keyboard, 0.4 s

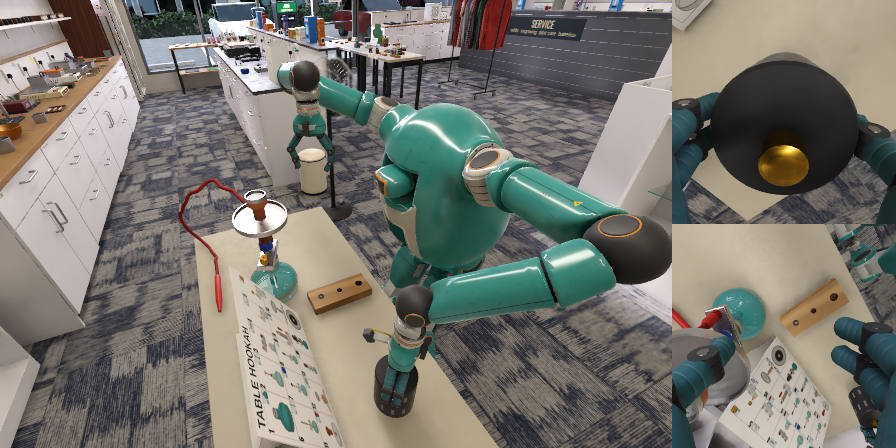R -84 395 855, -1 100 -1, 99 0 -17, 71, tips 0 -45 146, 12 44 146, -12 43 146. L 101 679 376, -8 100 1, 35 2 94, 84, tips 0 52 145, 12 -49 147, -12 -49 146. Base. Camera 818, -2 58 81, 100 4 0

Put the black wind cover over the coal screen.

L> a55 r63 w43 q2 j1 x15
